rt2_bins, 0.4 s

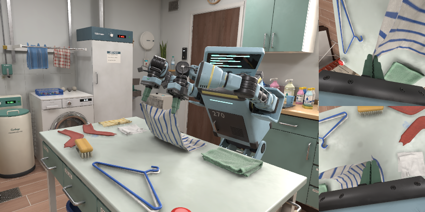R 684 -128 1095, 43 0 -90, 0 -100 0, 1. L 684 104 1072, 42 22 -88, -90 0 -43, 2. Base. Camera 1402 835 1300, -64 -74 -20, -76 65 3

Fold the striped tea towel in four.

0 131 128 126 128 130 128 248 131 128 126 128 127 128 255 128 128 128
